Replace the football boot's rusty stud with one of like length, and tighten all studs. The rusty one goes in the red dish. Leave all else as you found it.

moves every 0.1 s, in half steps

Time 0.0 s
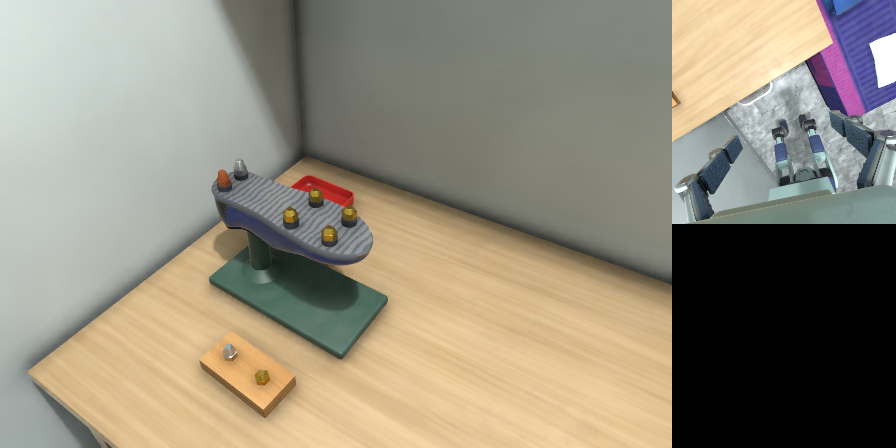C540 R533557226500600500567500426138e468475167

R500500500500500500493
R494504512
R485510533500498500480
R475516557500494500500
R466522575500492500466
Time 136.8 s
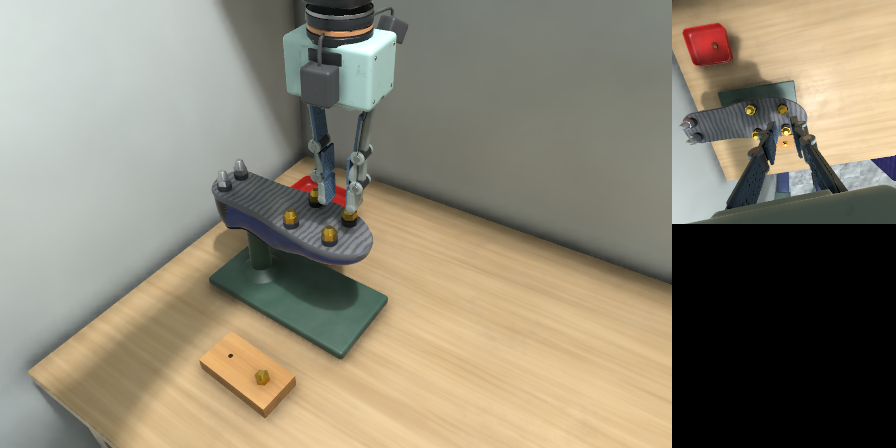C540 R498585368500600500592500460024e454506292

R509502514500412500503
R509502514502412501500
R507502513500422500500
R507500508500438500500
R503500506500456500500
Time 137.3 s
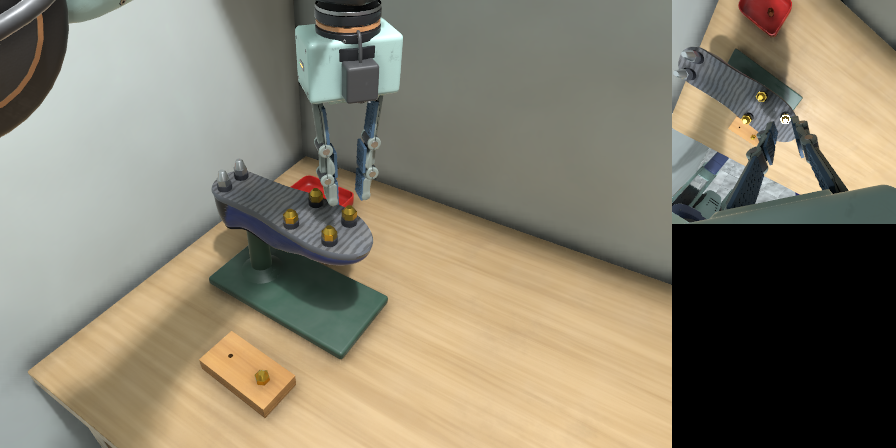C540 R500585371500600500595500532027e458511294

R503500504500474500500
R501500503500488500500
hold
hold
R500502500500500500500
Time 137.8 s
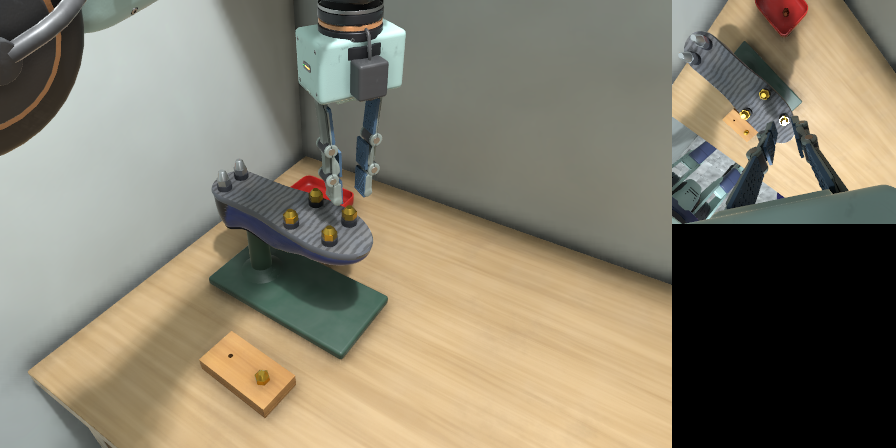C540 R500585372500600500590500544027e459512294

hold
R500500500
hold
R500510500500500500497
R501528498500500500497
R502538496500502500500
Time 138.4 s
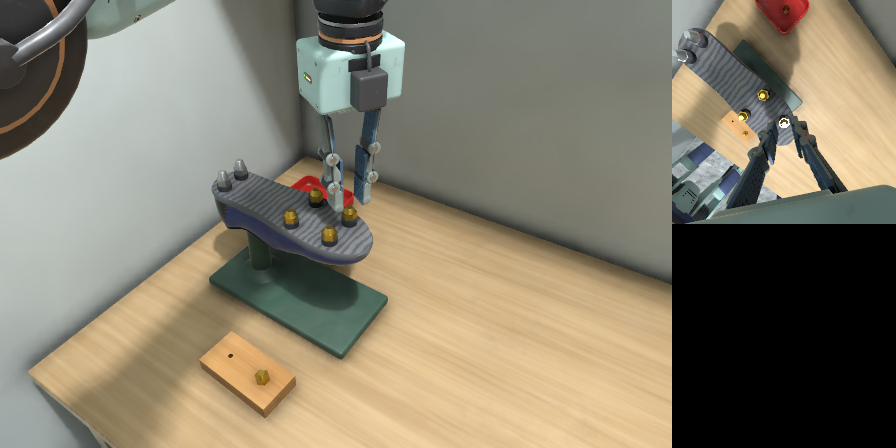C540 R500588372500600500590500544024e459513294

R502532496
R501520498500502500489
R500508500500504500500
R500502500500508500500
R500500500500514500500
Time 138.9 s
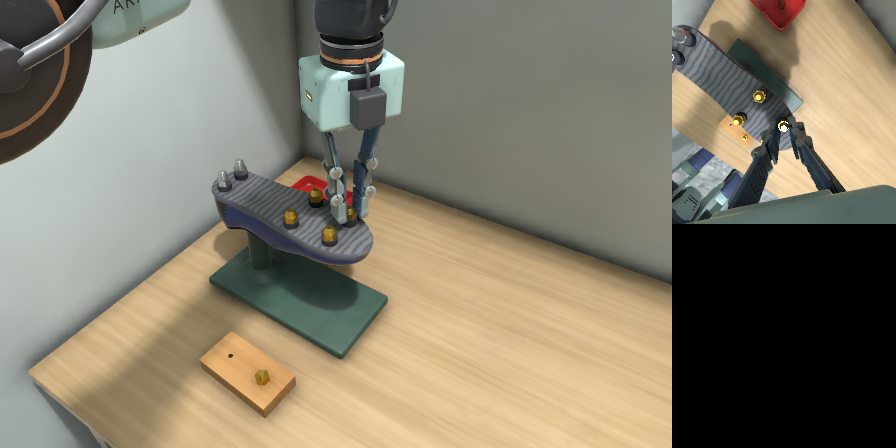C540 R501593371500600500592500539016e459513294

R500500500500526500500
R500500500500542500495
R500500500500562500500
R500500500500582500500
R500500500501594498500
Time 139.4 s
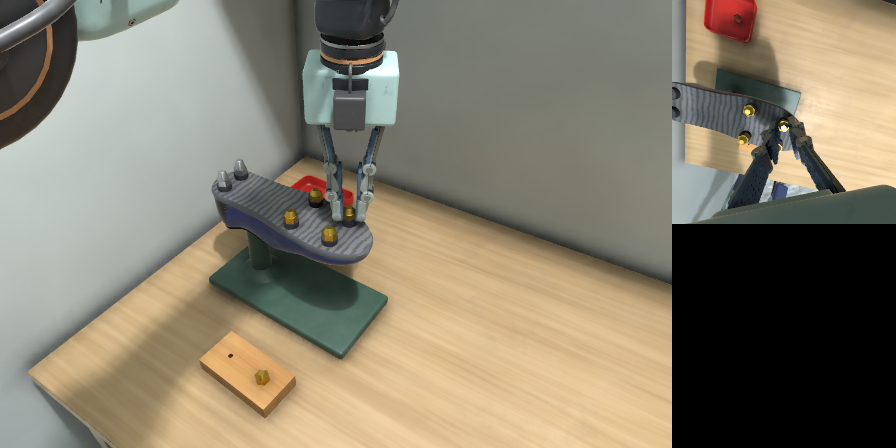C540 R500593371500600500599500485016e458513295

R502500501499600497500
R502500501498600499500
R502500501500600500500
R503500499501602498500
R503500499499602497500
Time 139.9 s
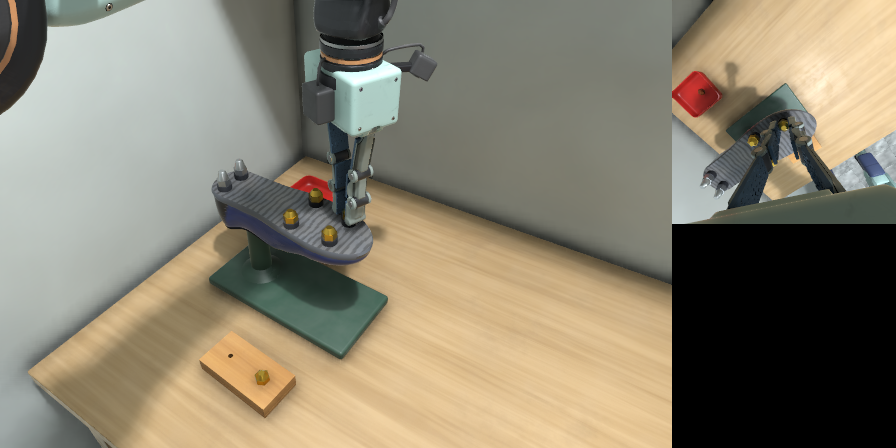C540 R500593371500600500546500411016e454512298

R503500499499602497500
R503500499498598499500
R503500499498600499500
R504500497499600497500
R504500497499600497500
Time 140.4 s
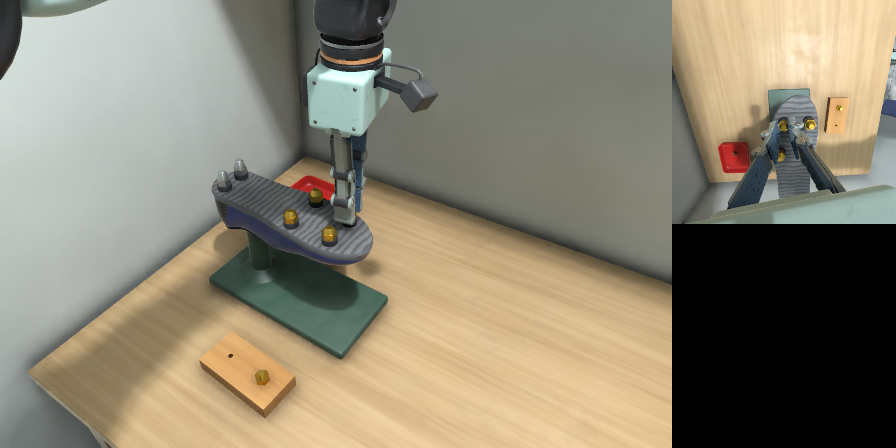C540 R500593372499600500456500410016e450512300

R504500497498598499500
R504500497498602499500
R504500497499602497500
R504500497498584499500
R504500497498558499500
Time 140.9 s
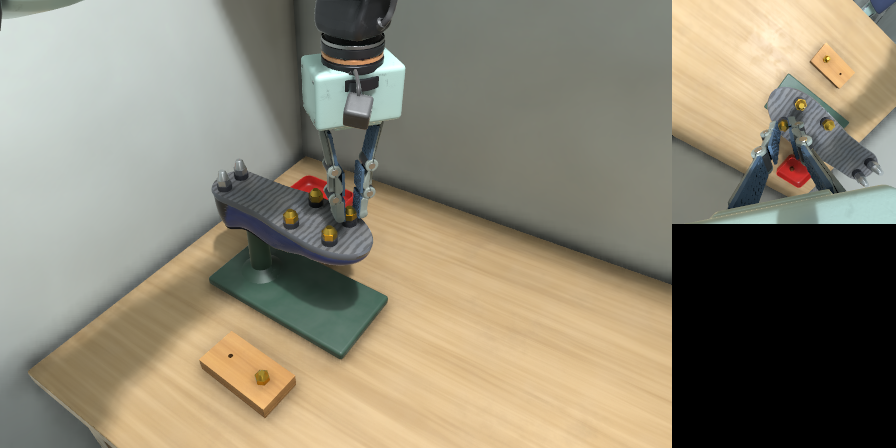C540 R500593372499600501403499474016e447513302

R502500496498540499500
R502500496498534499500
R502500496498532499500
R502500496498532499500
R502500496498526499500
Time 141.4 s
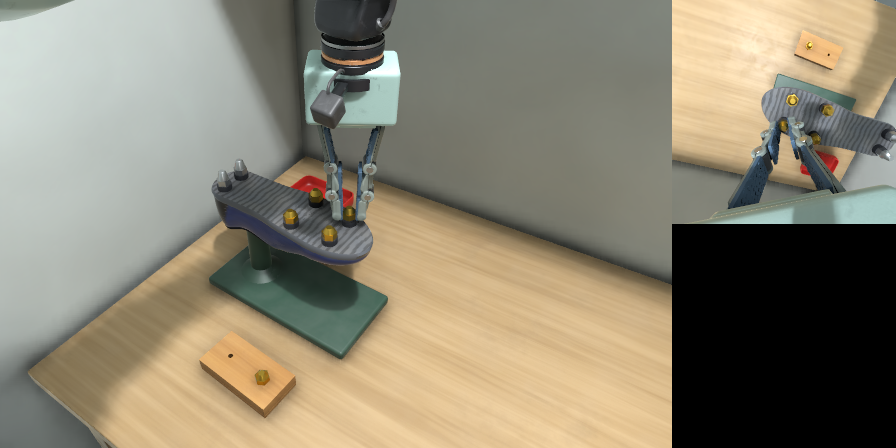C540 R500593372499600501400499503016e446513303

hold
hold
hold
R502500496498484499510
R502500496498464499509
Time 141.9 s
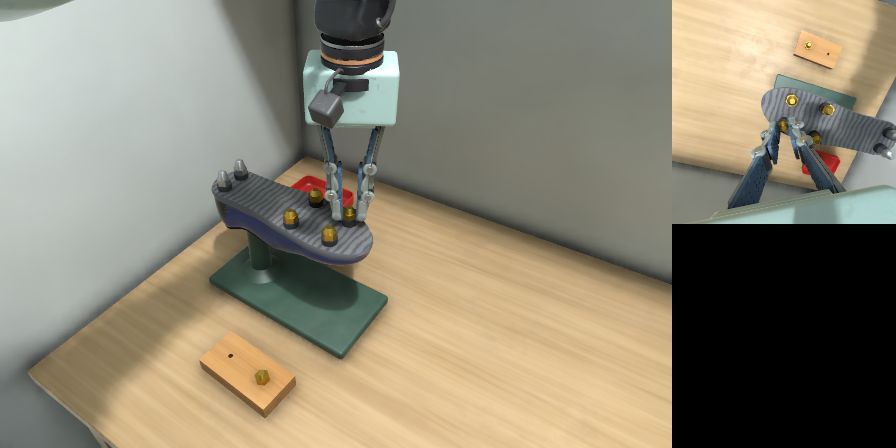C540 R500593372500600500400500501020e446514303

R502500496500432500500
R500500500500404500500
R500500500500392500500
R499500502500388500500
R500500500500390500500
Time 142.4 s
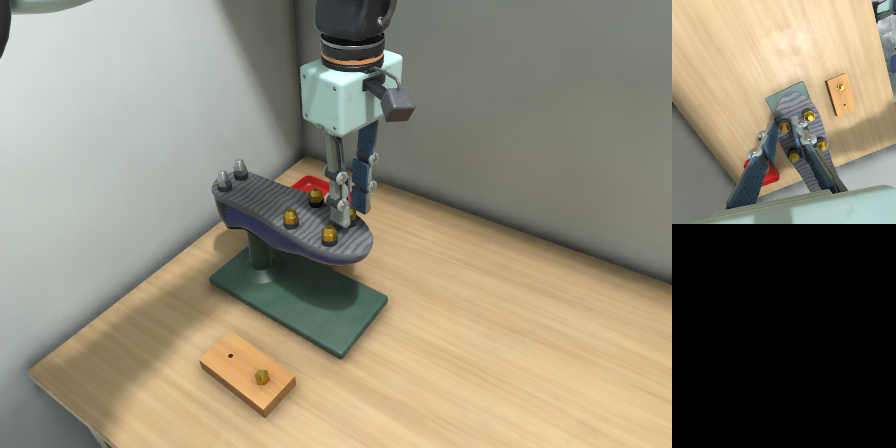C540 R501593371500600500438500422025e449513301

R497500501499392502500
R498500499499392502500
R500502500500392500500
R500500500502388501500
R499500502501388503500
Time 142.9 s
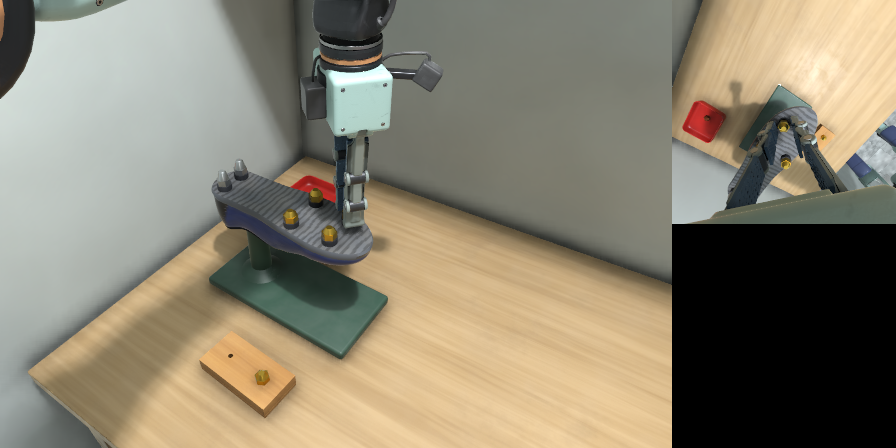C540 R500593371500600500535500406025e452512298

R500500500499390502500
R500500500500390500500
R500500500500392500500
R500500500500392500500
R500502500500390500500
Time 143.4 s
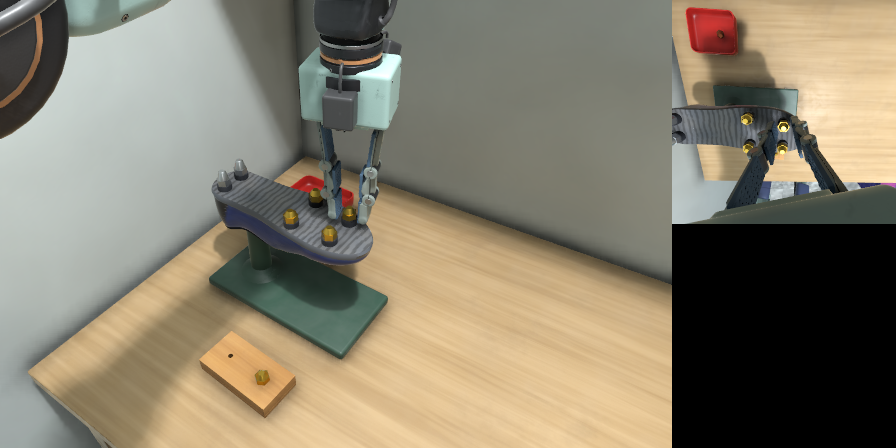C540 R501593372500600500598500481025e456512296

R500500500500390500500
R500500500499390502500
R500500500499392502500
R500500500500390500500
R498498499502390501500
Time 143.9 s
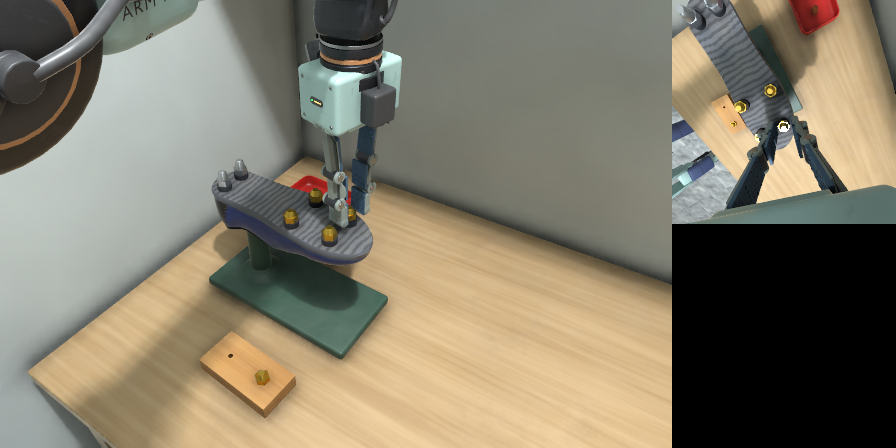C540 R501593371500600500567500575025e460513294

R499500502502392501500
R500502500500390500500
R499500502500388500500
R500500500499396502500
R500500500499418502500
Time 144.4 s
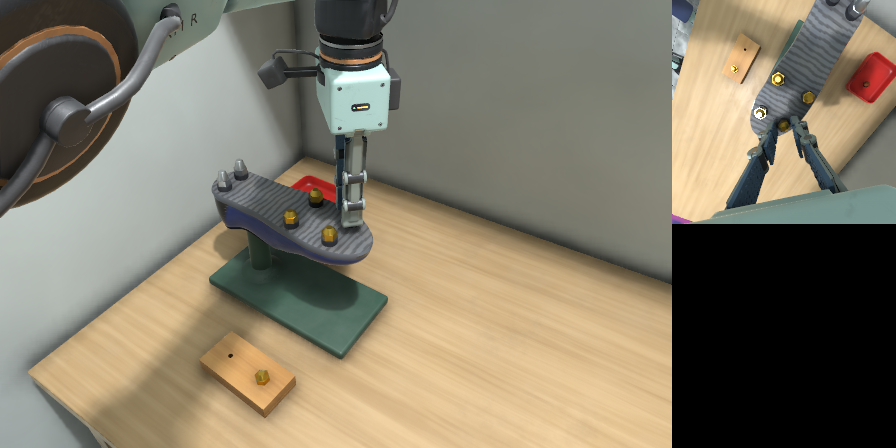C540 R500593371500600500474500597025e464515292

R500500500500448500488
R500498500501474498500
R500500500500498500500
R500500500500520500500
R500500500500540500500
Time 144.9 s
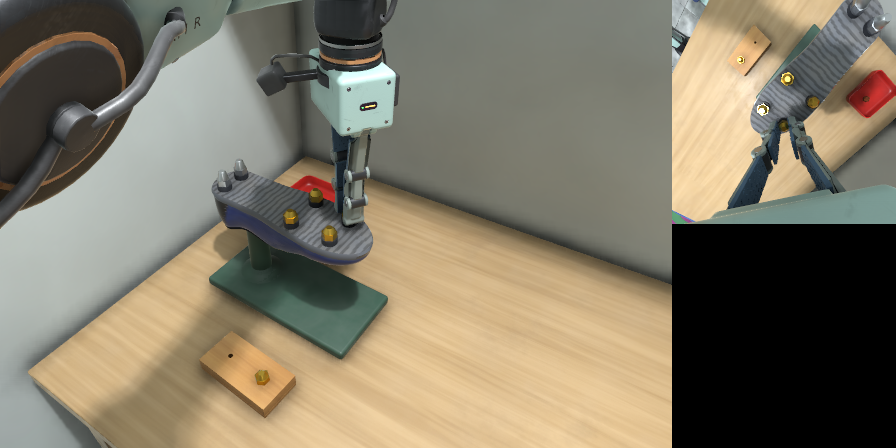C540 R500593371500600500468500595016e465515291

R500500500500566500495
R500500500500590500500
R500500500500604500500
R500500500500604500500
R500500500499604497500
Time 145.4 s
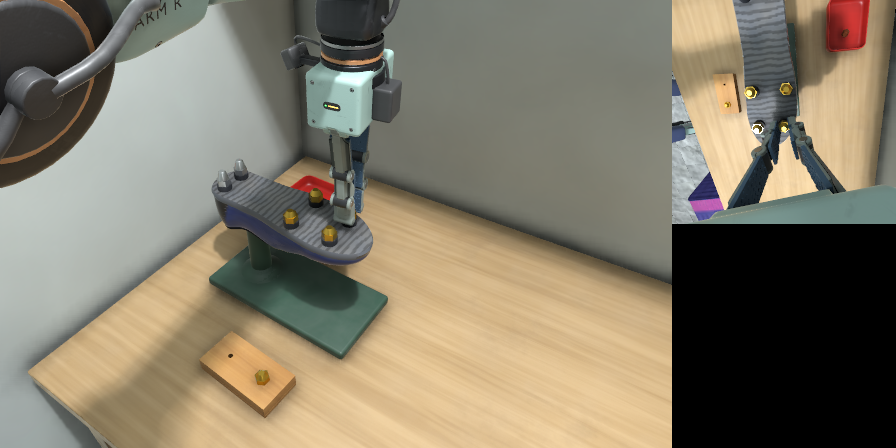C540 R500593371500600500551500586016e462514293

R500500500499604497500
R500500500498604499500
R500500500500598500500
R500500500500576500500
R500500500500552500500
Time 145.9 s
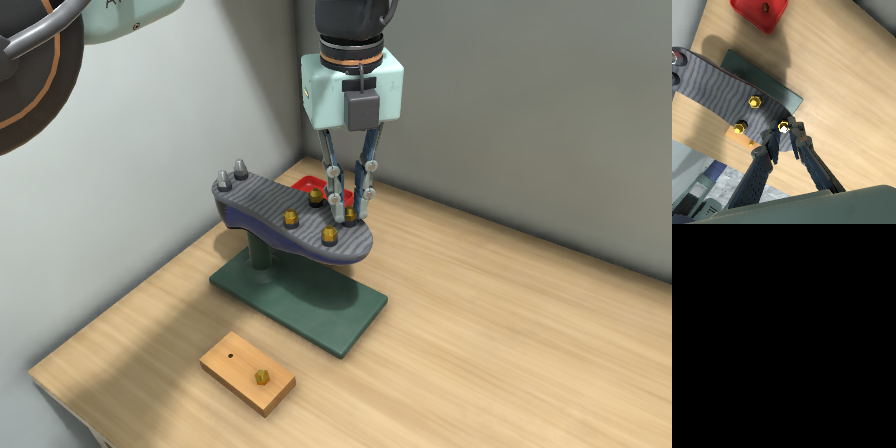C540 R500593372500600500598500520016e458513295

R500500500500538500500
R500500500498534499500
R500500500498534499500
R500500500500538500500
R500500500500562500500
